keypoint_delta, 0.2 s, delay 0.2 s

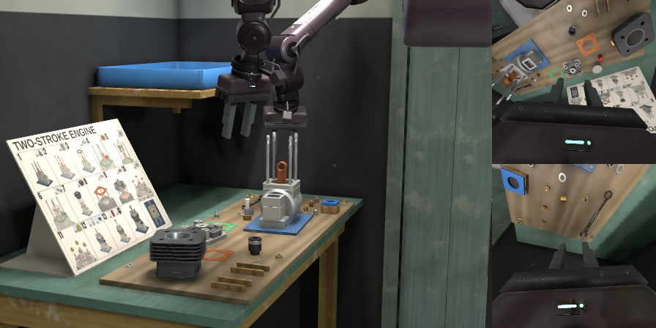R 99 307 1966, -4 93 37, -100 -1 -8, 31. L -20 201 1538, -17 97 20, -77 0 -64, 40. Base. Camera 475, 0 17 98, 100 0 0

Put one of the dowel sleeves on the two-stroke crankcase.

R507524488442497517456497457 L500500500 B500500500
